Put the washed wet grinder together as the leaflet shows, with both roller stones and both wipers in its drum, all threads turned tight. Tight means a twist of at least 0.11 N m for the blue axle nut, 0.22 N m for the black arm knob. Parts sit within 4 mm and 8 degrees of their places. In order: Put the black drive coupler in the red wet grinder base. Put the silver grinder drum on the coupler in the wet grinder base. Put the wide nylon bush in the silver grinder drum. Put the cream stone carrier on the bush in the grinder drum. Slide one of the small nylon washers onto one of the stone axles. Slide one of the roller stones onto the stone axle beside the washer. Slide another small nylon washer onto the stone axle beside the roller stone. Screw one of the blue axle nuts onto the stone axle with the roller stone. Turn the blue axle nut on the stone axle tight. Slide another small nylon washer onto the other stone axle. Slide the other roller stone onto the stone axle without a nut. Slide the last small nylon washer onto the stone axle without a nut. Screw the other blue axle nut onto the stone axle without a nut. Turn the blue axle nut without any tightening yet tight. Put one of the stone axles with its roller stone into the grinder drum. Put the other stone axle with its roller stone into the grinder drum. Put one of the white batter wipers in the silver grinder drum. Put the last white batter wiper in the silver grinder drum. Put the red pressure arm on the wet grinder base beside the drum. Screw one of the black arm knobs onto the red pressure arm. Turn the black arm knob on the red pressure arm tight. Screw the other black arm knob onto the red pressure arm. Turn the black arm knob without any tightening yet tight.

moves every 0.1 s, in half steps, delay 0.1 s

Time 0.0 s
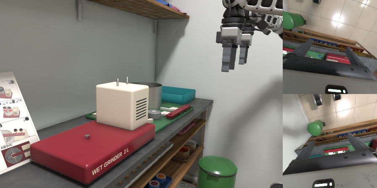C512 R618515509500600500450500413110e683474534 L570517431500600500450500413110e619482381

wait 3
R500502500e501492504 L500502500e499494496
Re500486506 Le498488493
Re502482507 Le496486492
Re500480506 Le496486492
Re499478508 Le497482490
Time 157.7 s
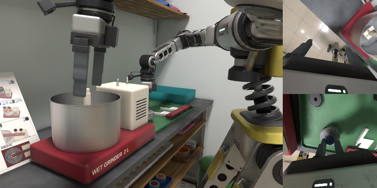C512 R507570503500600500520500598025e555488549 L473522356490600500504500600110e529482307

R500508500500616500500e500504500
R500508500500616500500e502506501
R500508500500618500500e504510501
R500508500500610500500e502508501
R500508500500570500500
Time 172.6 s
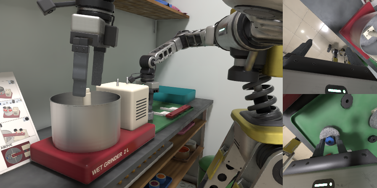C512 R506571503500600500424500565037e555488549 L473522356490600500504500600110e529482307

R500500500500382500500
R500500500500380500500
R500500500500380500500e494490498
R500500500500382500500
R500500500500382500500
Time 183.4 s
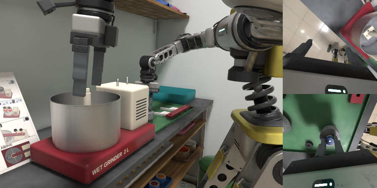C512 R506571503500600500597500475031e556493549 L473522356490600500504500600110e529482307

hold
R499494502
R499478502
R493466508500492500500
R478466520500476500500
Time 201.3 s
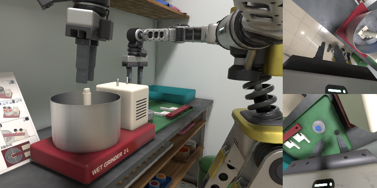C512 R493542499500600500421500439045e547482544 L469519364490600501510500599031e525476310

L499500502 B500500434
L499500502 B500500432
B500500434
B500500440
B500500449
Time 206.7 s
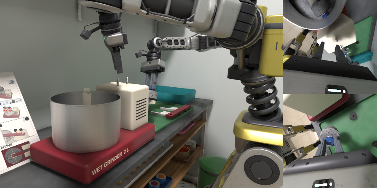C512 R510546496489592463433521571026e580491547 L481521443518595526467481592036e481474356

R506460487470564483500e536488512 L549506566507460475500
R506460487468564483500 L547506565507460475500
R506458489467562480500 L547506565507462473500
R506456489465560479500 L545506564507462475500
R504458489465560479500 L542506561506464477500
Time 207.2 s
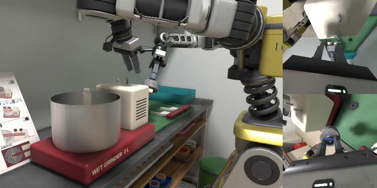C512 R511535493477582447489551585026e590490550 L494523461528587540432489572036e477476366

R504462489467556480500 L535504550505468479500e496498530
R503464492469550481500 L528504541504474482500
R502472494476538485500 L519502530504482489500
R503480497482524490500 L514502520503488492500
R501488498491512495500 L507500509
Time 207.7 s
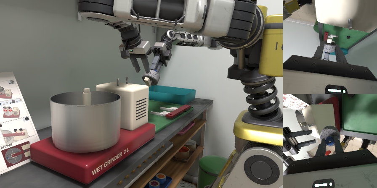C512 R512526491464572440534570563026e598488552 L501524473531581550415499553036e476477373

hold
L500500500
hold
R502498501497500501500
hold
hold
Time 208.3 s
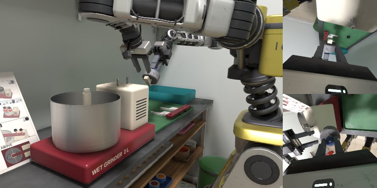C512 R512525491464571440537571560026e599488552 L502524474531580551415500552036e476477374

L501502498
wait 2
R500498500
hold
L502506505500498500500
L508518513
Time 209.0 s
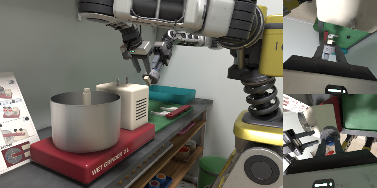C512 R512525491463571439537571560026e599488552 L502524473531581551415500552036e476477374

L512528519502498501500
L512532519
L512530519500498500500
L509524516500498500500
L507516511
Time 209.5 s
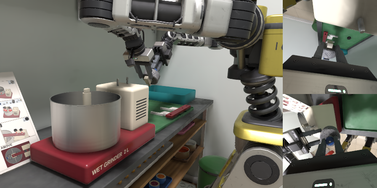C512 R512525491463571439537571560026e599488552 L505531478530580552414499551036e475479379

hold
L502502501
L500500500500500500464
hold
hold
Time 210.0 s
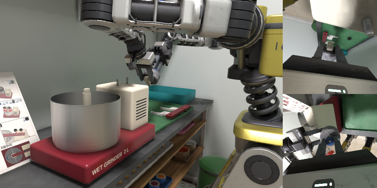C512 R512525491463571439537571560026e599488552 L506533480530580552414499550031e475480381

hold
hold
hold
R500498500484526478504
R500498500471554456500
R500498500466564446500
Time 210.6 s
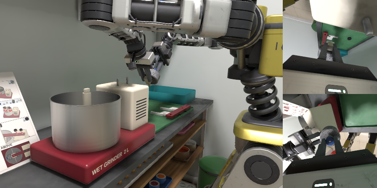C512 R512526491463570439552570549026e599488552 L506533479530580552414499550017e475480381

R500498500468562446500
R500498500473552457500
R500498500478542465500
R500498500479536469500
R500498500481536470500e500486500 Le500502500
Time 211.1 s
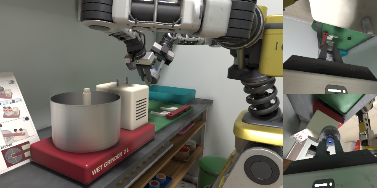C512 R512525491463571440589545498025e599485552 L506533480530580552414499550017e475480381

R500498500481536470500
R500498500481536470500
R500498500481536470500
R500498500482534473500
R499500502488522481500
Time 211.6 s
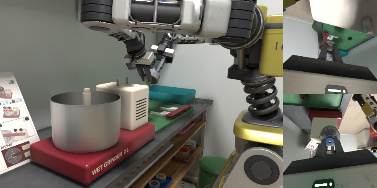C512 R512525491463571440592516463026e599483552 L506533479531580551414500551017e475481381

R499500502494510492504
hold
hold
hold
hold
R500500500501502498516
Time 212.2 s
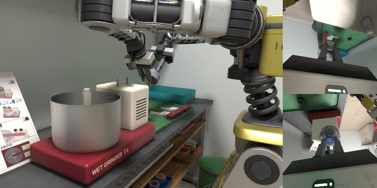C512 R512525491464571439590510457026e599482552 L506534480530580551414500551017e475481381

hold
hold
R500502500500500500500
R506492506
R514476520
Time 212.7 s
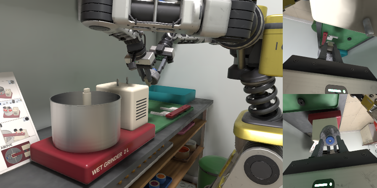C512 R512525491463571440590509456042e599482552 L506534479529581551414499550017e475480381

R522472535504496501500 L498492495503506503500
R526482547508490503500 L490486486506518508500
R528510559518480504500 L482478473507532517500
R531548570531466509500 L471470460508546526500
R532576579539456509490 L468460453510558531500
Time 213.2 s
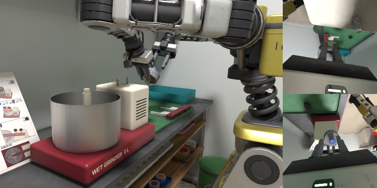C512 R518522501467574442592514464042e606482552 L504531476530582549422492561017e475480378

R532588585541452510500 L464458452510562531500
R533590588542450508500 L462458451510562531500
R534588590540448507500e502508501 L463460449512562532500
R534586590539446505500 L463462449512562534500
R532586590539444503500 L463464449510562533500
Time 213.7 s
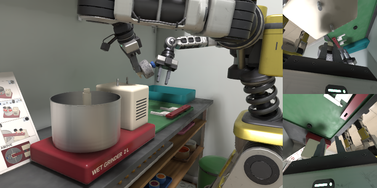C512 R526545525481590461595527516032e608485552 L494521463530587540473468591017e476478369

R533588588538444500500 L461468448510562531500
R532586590535444497500 L461472448511564529500e509492469
R532582585533444497500 L461474448510564527500e509494469
R529574580529448495500 L459476448508566526500e509494475
R524562565525458496500 L460482446508566526500
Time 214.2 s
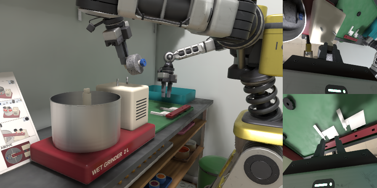C512 R535568549496599486572513568032e606490552 L484513449524592532538461584017e479476361

R516544546518470498500 L458486445508566526500
R508522526511482499500 L458490443507566523500
R504510512 L458494443505568523500
L458498443505568523500
L456500443503568522500
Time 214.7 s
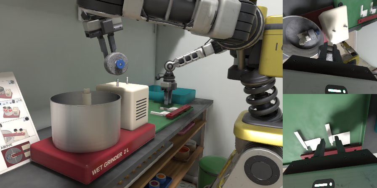C512 R539579560500600500553500585032e604493552 L472510434519595524587472540017e481477354

L456504443502568520500
L458506443502566520500
L461506448500560517500
L468506457499550515500e508500484
L474508466500540513500e510496482
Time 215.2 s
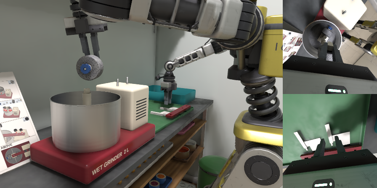C512 R539579560500600500553500585032e604493552 L461512418513598516598490481017e484479347

Re496498501 L476512471501536511500
L481528474501530509500
L485548482500524506500
L492568487499514504500
L496574494499506502500
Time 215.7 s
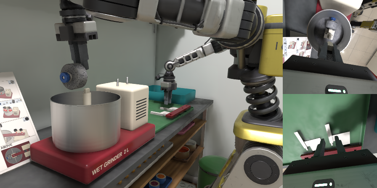C512 R539579560500600500553500584032e604492552 L455519411509599514587499451017e487481343

L501576498
L502576501
L500568500
L500552500
L500530500
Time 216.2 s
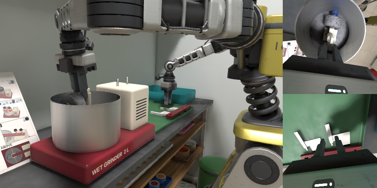C512 R539579560500600500553500585032e604492552 L455540410509599513586499449017e488486341

L502512501
L500500500
hold
hold
L500496500499500502500
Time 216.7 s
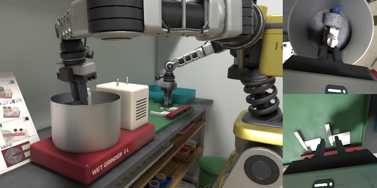C512 R539579560500600500553500585032e604492552 L455545410508599513586500449017e488488341

L500500500
L501508503497498501500
L501514503497498501500
L501514503
L500514500
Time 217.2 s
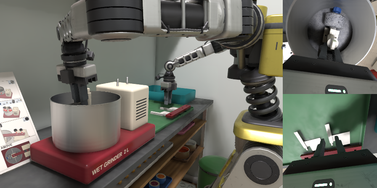C512 R539579560500600500553500585032e604492552 L455547411507599513586500449017e487488342

L500514500
L500514500
L500518500
L500514500499502502500
L500506500
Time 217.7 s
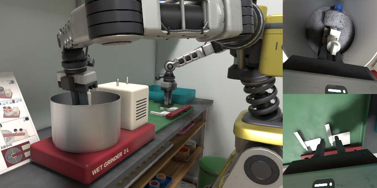C512 R539579560500600500553500585032e604492552 L455552411507599513586500449017e487490342

hold
hold
hold
R492518506
R484536509
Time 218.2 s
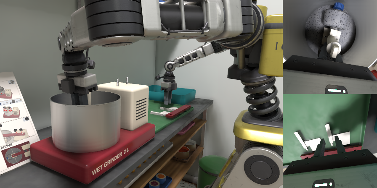C512 R539579560500600500553500585032e604492552 L455553411507599512586501449017e487490342

R487542508
R494536504
R497522501502500501500
hold
hold
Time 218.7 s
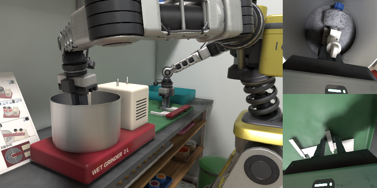C512 R536588562500600500553500585032e598497551 L455553411507599512586501449017e487490342

R501500503500500500468
hold
R500500500
hold
hold
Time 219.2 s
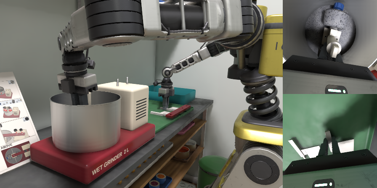C512 R536588562500600500553500585013e598497551 L455553411507599512586501449017e487490342

hold
R500478500 L500500500500500500514
R499456496500498500500 L500496500
R492442480496488505500 L503476499
R483436458492476510500 L503452499
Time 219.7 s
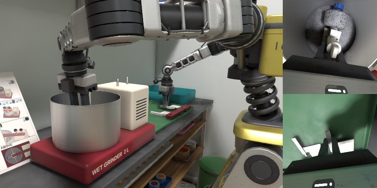C512 R536583561500600500553500585013e600495551 L455553411507599513586501449031e487490342

R473436431488462515500 L500428500
R467438412485452520500 L501414503
R464440403484446522500 L507416509499494496500
R462440402483446524500e504486501 L516428520501486492500
R462440402485446524500e497486501 L536450544504470482500
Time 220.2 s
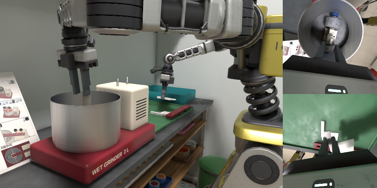C512 R529566542487598487518515597013e605490552 L456534411507599513587500450031e487485342

R462438402486446527500e496494501 L553468567505454474505e484488528
R464438403488448528500e487496500 L565476582507444468500
R464438403490450530500e481492500 L569476587507440467500
R464438403491452533500 L569478589507438467500
R464438401492452535500 L569476589507438467500
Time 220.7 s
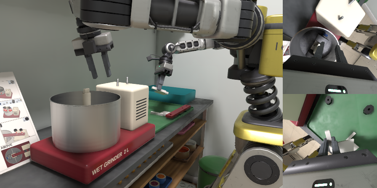C512 R519549516474590466464524590013e602488552 L470524429523594524597479490036e483483349

R464436403491452537500 L569476589508438465500e488498528
R465438405493454538500 L568478591507438462500e489496526
R469444413494458536500 L568482591505440461500e488496536
R474452423493464532500 L568486591503442461500
R479462444496474524500 L565488588503448461500
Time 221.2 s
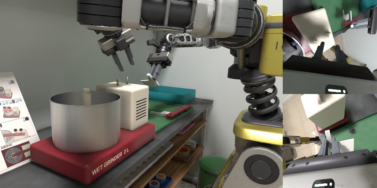C512 R510533490465577447424509564013e594488551 L488518454532583546576449540036e479483358

R488474462497482516500 L557492579502454463500
R494488481497490508500 L543496559502466469500
R498496495 L529498540503478480500
L514500520501488490500
hold
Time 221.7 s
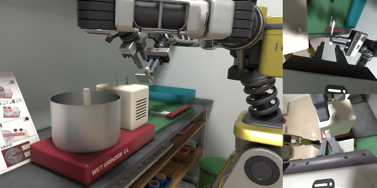C512 R507527481464571439414500551013e589489550 L501516473536572560539430560036e476484368

hold
hold
L504512508499498497500
L509522516499496497500
L514528522499496497500
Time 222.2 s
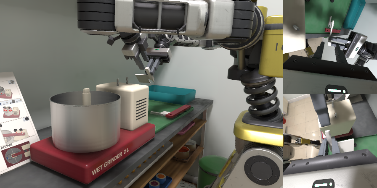C512 R507527481464571439414500551013e589489550 L503518474536571560535430562036e476484369

L514528522
L511524518
L510520514
L506512508
hold
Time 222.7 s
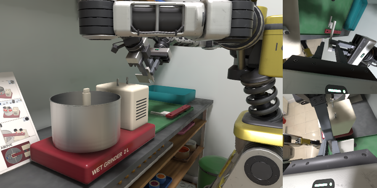C512 R507527481464571439414500551013e590489550 L506524479536571560534430562036e475487374

hold
L500498500500498500464
hold
hold
hold
hold
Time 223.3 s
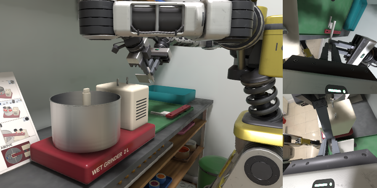C512 R507527481464571439414500551013e589489550 L506524480536571561533429563011e475487375

hold
R500500500500500500516
hold
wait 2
R506490508
R514474522
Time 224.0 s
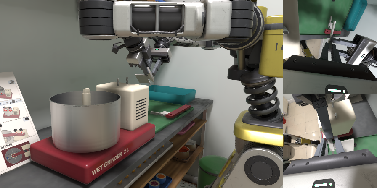C512 R507527481464571439414500551029e589489550 L506524480536571561533430563011e475487375

R519472536501504498500 L494492492497502501500
R521482543503512491500 L482480479492502506500
R520512551503524480500 L463462462486500510500
R518548557505538468500 L448444444481500512500
R516574563506548460503 L438432430476502513500e509446469
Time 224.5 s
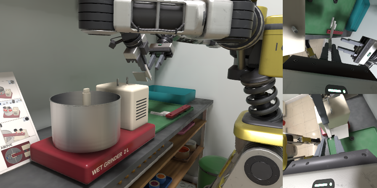C512 R512523491464574444420506560029e597486552 L502520475533576557536435566011e476483372

R515584567509552456500 L433428424473502516500
R518588570509556456500 L428436420473502518500
R519588568510558459500 L423446416473502518500
R518586570511560462500 L419460410471502517500
R518586570512562464500e482502498 L414476407468500519500
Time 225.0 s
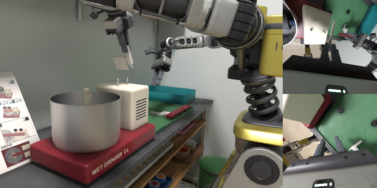C512 R516546509473590466465524590032e598487552 L483502454521591537545458578011e479471364

R519584568516562467500e480506497 L411496403470500519500e510484476
R519582568517562470500e476514496 L411514403471502517500e510492472
R520580564516560472500 L416528407471502517500
R519574562517558476500 L422538414473502516500
R515560550515548482500 L439552432481500512500
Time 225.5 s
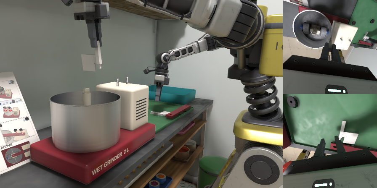C512 R521568527490599490526512596032e593490551 L460502429506599511551488585011e481468358

R511542536511534487500 L463568460489500509500
R505524521507518492500 L482578483
R501510509503508497500 L495580496497500501500
L500580500
L500578500
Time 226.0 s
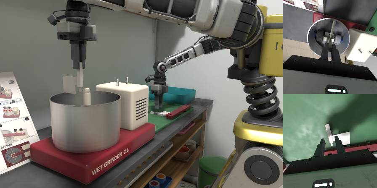C512 R524579536500600500553500585032e588494549 L451520419500600500551500586011e482475353

L500570500
L500556500e501510496
L500536500e501502498
Le501502498
hold
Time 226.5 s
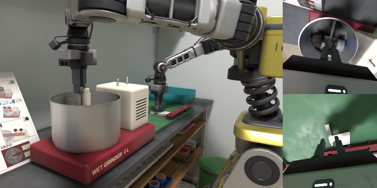C512 R524579536500600500553500585032e588494550 L451537419500600500551500586011e481479353

hold
hold
L500500500
L500502500
L503510499500502500500
L505516498
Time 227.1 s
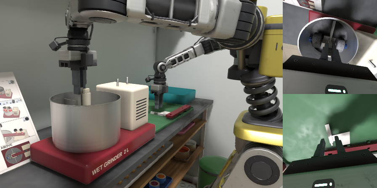C512 R524579536500600500553500585032e588494550 L451537419500600500551500586011e481479353

L503518497
L501516498
L500514500
L500514500
L500518500
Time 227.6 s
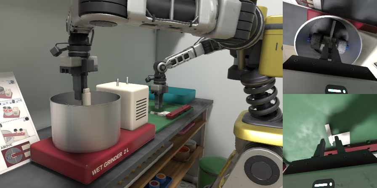C512 R524579536500600500553500585032e588494550 L452542418500600500552500586011e482481352

L500520500
L500512500
hold
L500500500
hold
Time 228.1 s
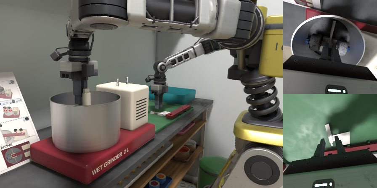C512 R524579536500600500553500585032e588494550 L452545418500600500552500585011e481482352

hold
hold
hold
R492518506
R484536509
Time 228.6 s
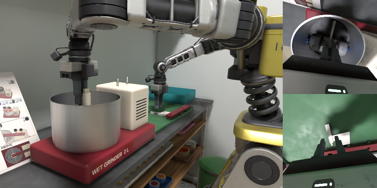C512 R524579536500600500553500585032e588494550 L452545418500600501552500585011e481482352

R487544506
R494538504
R497522501
R500506500
hold
